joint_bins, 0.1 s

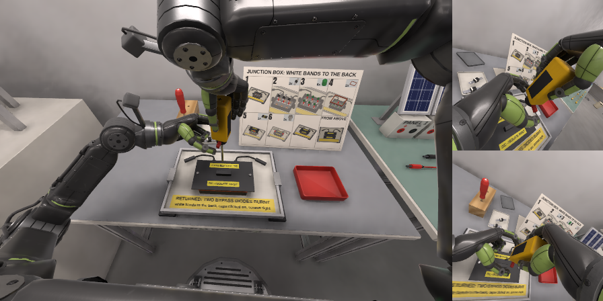R joints 123 8 -90 103 88 -99 107, 405 41 246, 0 0 -100, 97 -26 0, 36, tips 15 20 124, 21 71 125, 4 72 125, -12 68 121, -28 67 109. L joints 31 45 -23 127 84 -51 61, 402 50 183, -23 -91 -35, -97 25 -1, 66, tips 15 -6 124, 24 -87 125, 6 -88 125, -10 -40 66, -21 -39 60. Torso joints 393. Base. Head 4 48. Camera 101 7 480, 66 4 -75, 7 -100 0

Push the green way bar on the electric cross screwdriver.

128 128 128 128 128 128 128 56 128 128 128 128 128 128 128 128 128 128 128 128 128 128 128 130 126 126 125 127 127 127 176 128 128 128 128 128 128 128 128 128 128 128 128 128 128 128 128 128 128 128 128 128
